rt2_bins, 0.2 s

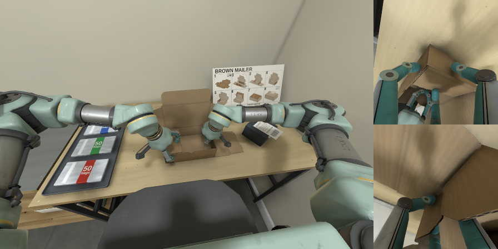R 492 -174 14, 32 2 -95, -4 100 0, 2, tips 0 -9 142, 0 4 143, -13 3 146. L 416 23 71, 20 -24 -95, 41 90 -14, 71, tips 0 44 146, 37 -22 146, -38 -23 146. Base. Camera 103 -11 531, 69 -9 -72, -13 -99 0

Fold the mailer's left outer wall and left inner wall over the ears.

0 128 128 128 128 128 128 255 128 128 128 128 128 128 128 128 128 128 128 128 128 128 128 136 128 125 125 129 127 128 131 130 124 128 128 128
